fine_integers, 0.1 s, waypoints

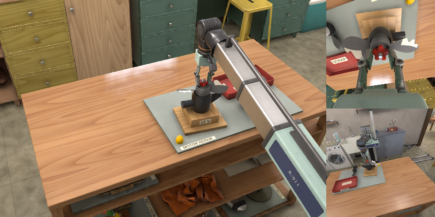R 813 -31 220, 0 0 -100, 21 98 0, 37. Base. Camera -148 598 1044, 69 -32 -65, -42 -91 1
81274,-3083,22029,3351,31216,26,3677,0,0,0

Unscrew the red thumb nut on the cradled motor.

81223,-3132,21986,3226,31229,24,46,3,-43,1
